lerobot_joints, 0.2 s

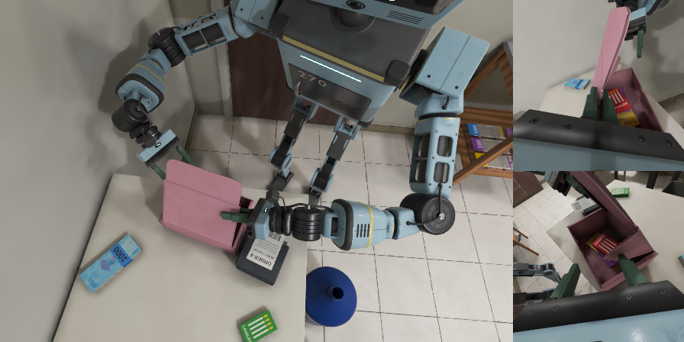R joints 72 55 -44 93 -71 69 -57, 540 -242 145, 14 77 -62, 98 -19 -1, 70. L joints 84 27 -70 92 -84 24 -67, 579 -56 172, 31 -91 -26, -83 -13 -54, 7. Torso joints 425. Base. Camera 760 120 921, -39 -21 -90, -51 86 2
{"right_j1.pos": 71.9, "right_j2.pos": 55.0, "right_j3.pos": -43.5, "right_j4.pos": 93.1, "right_j5.pos": -70.7, "right_j6.pos": 69.2, "right_j7.pos": -56.9, "right_grip.pos": 64, "left_j1.pos": 84.4, "left_j2.pos": 27.4, "left_j3.pos": -69.9, "left_j4.pos": 91.6, "left_j5.pos": -84.4, "left_j6.pos": 24.3, "left_j7.pos": -67.1, "left_grip.pos": 6, "t1.pos": 425.2, "forward.pos": 0.0, "left.pos": 0.0, "turn_left.pos": 0.0}

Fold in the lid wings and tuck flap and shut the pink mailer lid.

{"right_j1.pos": 69.4, "right_j2.pos": 55.8, "right_j3.pos": -43.5, "right_j4.pos": 94.1, "right_j5.pos": -70.7, "right_j6.pos": 67.6, "right_j7.pos": -58.3, "right_grip.pos": 64, "left_j1.pos": 82.4, "left_j2.pos": 28.7, "left_j3.pos": -71.8, "left_j4.pos": 95.2, "left_j5.pos": -91.5, "left_j6.pos": 19.1, "left_j7.pos": -69.6, "left_grip.pos": 0, "t1.pos": 425.1, "forward.pos": 0.0, "left.pos": 0.1, "turn_left.pos": 0.0}
